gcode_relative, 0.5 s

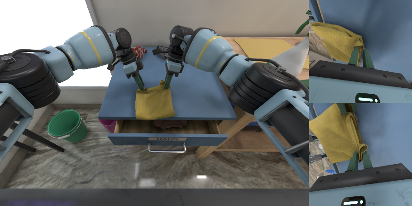R 630 -56 171, -23 22 -95, 97 0 -24, 15. L 629 62 169, -23 -34 -91, 97 0 -24, 15. Base. Head 0 52. Camera 207 0 570, 62 0 -79, 0 -100 0

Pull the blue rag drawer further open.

T1 G91 G1 X-1.9 Y0.1 Z37.5 A0.2 B-7.5 C0.0 S14.8
T2 G91 G1 X-1.6 Y-0.5 Z37.8 A0.1 B-7.5 C0.2 S15.0
